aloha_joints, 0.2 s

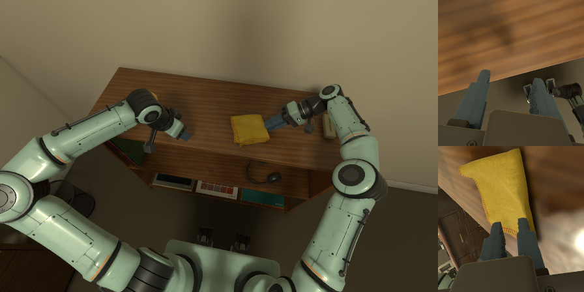R joints 14 50 28 49 8 88 -14, 476 -102 923, -19 74 -64, 18 -62 -77, 18. L joints 75 35 107 112 -61 70 18, 354 212 969, 30 -13 -94, -42 -91 -1, 49. Torso joints 270. Camera 20 12 1534, 48 9 -87, 18 -98 0
[1.308, 0.619, 1.870, 1.958, -1.070, 1.221, 0.319, 0.52, 0.253, 0.872, 0.485, 0.852, 0.131, 1.529, -0.247, 0.19, 0.270]

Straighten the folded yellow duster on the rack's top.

[1.132, 0.516, 1.725, 2.043, -1.145, 1.071, 0.624, 0.58, 0.267, 0.848, 0.482, 0.790, 0.128, 1.613, -0.245, 0.19, 0.271]
